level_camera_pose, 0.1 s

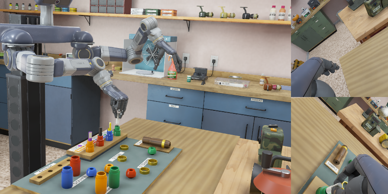R -96 385 1336, 0 100 -3, 95 -1 -32, 0, tips 16 36 124, 18 53 126, 6 45 63, -10 43 56, -22 42 51. L 116 195 1552, -1 100 0, -95 -1 32, 96, tips 15 12 123, 21 -106 124, 4 -106 125, -13 -107 122, -28 -104 102. Base. Camera 511, 1 22 98, 100 -6 0
R476596584500600497595499468000t500500500i500500500m500500500r500500500l500500500 L529549638499600500405499532096t500500500i500500500m500500500r500500500l500500500 B500500500

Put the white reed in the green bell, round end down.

R476596584502600498595497468000t503514495i502486494l501499501
